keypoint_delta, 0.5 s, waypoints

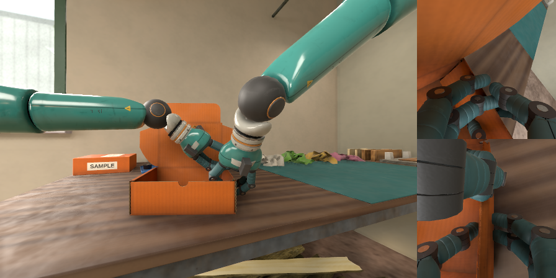R 53 125 360, -14 81 57, 99 10 9, 12, tips 0 -16 143, 12 13 145, -12 13 144. L 51 77 402, 76 59 25, 62 -57 -54, 0, tips 0 12 145, 12 -3 145, -12 11 137. Base. Head 0 0. Camera 163, 0 0 100, 100 0 0

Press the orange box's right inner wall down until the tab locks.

R497512500518505497495501495t500512495i500491497m500492498 L499524498496506496496505496t500498499i500499500m500481508 B500500500
